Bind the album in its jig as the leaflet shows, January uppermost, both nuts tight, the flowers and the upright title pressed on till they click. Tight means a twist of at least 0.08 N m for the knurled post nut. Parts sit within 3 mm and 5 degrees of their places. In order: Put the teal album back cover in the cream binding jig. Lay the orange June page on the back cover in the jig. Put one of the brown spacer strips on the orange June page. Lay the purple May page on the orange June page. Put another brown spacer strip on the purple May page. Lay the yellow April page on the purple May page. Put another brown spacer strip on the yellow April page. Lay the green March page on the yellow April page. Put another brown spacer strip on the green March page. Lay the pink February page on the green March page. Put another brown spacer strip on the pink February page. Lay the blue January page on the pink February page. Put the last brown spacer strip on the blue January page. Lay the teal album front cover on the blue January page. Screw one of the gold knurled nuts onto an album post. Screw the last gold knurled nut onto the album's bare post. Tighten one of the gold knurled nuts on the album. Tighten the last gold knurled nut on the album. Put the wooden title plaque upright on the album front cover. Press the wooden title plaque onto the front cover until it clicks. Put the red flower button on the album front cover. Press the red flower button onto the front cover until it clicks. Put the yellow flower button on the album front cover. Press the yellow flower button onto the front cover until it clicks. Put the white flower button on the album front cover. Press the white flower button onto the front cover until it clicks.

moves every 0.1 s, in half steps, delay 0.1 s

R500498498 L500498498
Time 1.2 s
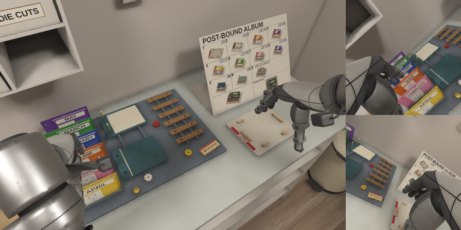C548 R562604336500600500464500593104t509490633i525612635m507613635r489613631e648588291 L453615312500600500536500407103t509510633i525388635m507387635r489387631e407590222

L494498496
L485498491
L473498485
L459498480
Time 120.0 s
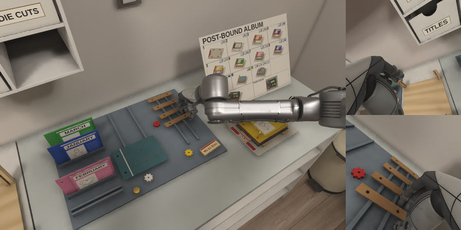C548 R516669405500600500447500585026t515529634i525572635m507571635r489572631e616616361 L404578282500600500581500441103t509510633i525388635m507387635r489387631e430553180

Rt501504500i500496500m500495500r500496500
Rt501504500i500496500m500495500r500496500
Rt500499500i500496500m500499500r500496500
Rt500502499i499500500m500498499r500496500
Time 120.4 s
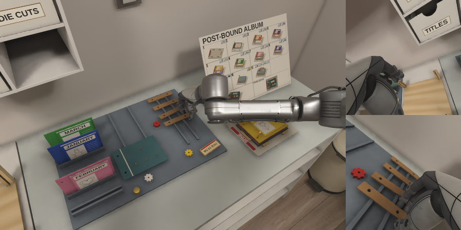C548 R516669405500600500447500585018t516532635i525567635m507566636r489567631e616616361 L404578282500600500581500441103t509510633i525388635m507387635r489387631e430553181

Rt501507499i499499500m500497499r500495500
Rt501510498i499498499
R502498498t501509498i500497499
Rt501509498i500496499m500496499r500498500
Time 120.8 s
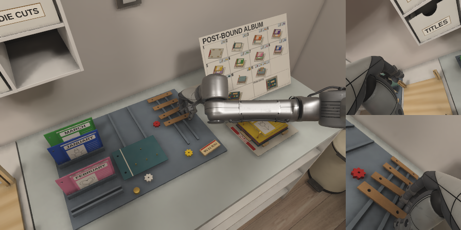C548 R516669405500600500447500585017t516533635i524567636m507565636r489561631e616616361 L404578282500600500581500441103t509510633i525388635m507387635r489387631e430553181

R502494500t501508498
R502486498t500508498m499495498
R502480498t500508498
R502470500
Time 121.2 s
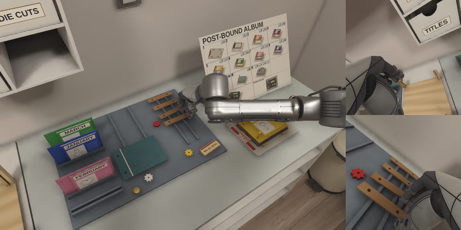C548 R516668404500600500447500585016t516534634i525566636m507566636r489560631e617615361 L404578282500600500581500441103t509510633i525388635m507387635r489387631e430553181

R500466500
R500470498
R502478498
R502486498t500508498
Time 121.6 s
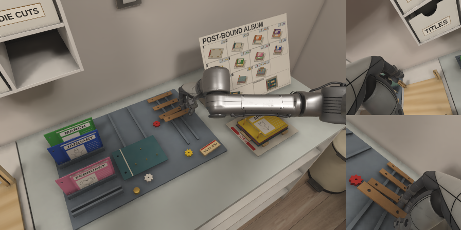C548 R516662405500600500447500585016t516533634i525566636m506565636r489559631e617613363 L404578282500600500581500441103t509510633i525388635m507387635r489387631e430553180

Rt500508498
Rt500508498
Rt500508498
Rt500508498
R506492496494496498500t500508498
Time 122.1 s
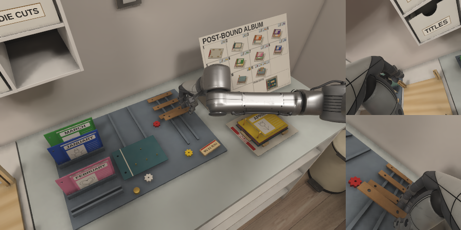C548 R516660404500600500447500585016t516533634i525566636m506565636r489559631e617613363 L404578282500600500581500441103t509510633i525388635m507387635r489387631e430553180

R514482491488492497500t500508498
R523470485478488495500t500508498e516458529
R531460476468484494500t500508498
R539448472460480492500t499508498
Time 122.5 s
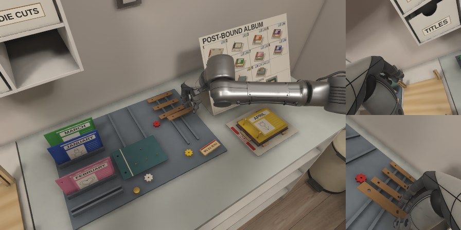C548 R520656402504599488441512580016t516533634i525566636m506565636r489559631e620608366 L404578282500600500581500441103t509510633i525388635m507387635r489387631e430553180

R544444468455476490500t499508498
R544442468455472490500t499508498
R544446468458470492500t499508498
R543458474468468498500t499508498
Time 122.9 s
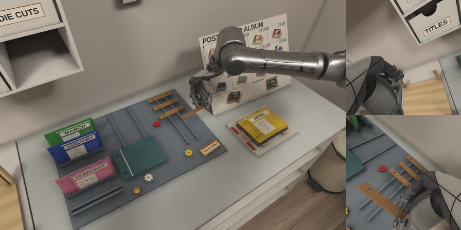C548 R530644394515590460429538560016t516533635i525566636m506565636r489559631e626594374 L404578282500600500581500441103t509510633i525388635m507387635r489387631e430553180

R543472482480464503500t499508498
R545488489493458510500t499508498
R546502495503454516500t499508498
R546510497509454520500t499508498
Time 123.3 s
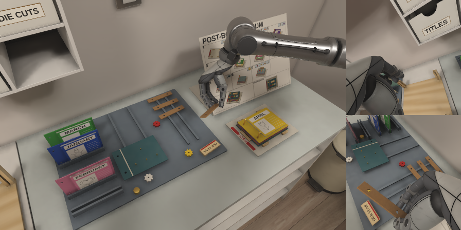C548 R539640390524586456414540532016t516533635i525566636m506565636r489559631e632586375 L404578282500600500581500441103t509510633i525388635m507387635r489387631e430553180

R546512497511452523500t499508498
R546512499513452523500t499508498
R546512499513454523500t499508498
R546514499511454521500t499508498
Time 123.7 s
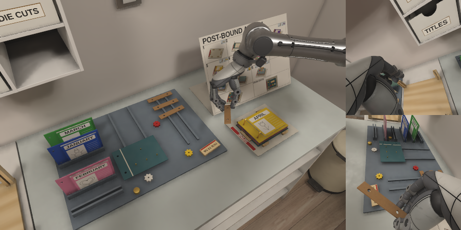C548 R549643391521594473403523501016t516533635i525566636m506565636r489559631e642584371 L404578282500600500581500441103t509510633i525388635m507387635r489387631e430553180

R546514499511452521500t498508498
R546514499513452523500t498508498
R546514501513452523500t498508498
R544512500511456519500t498508498m500496499
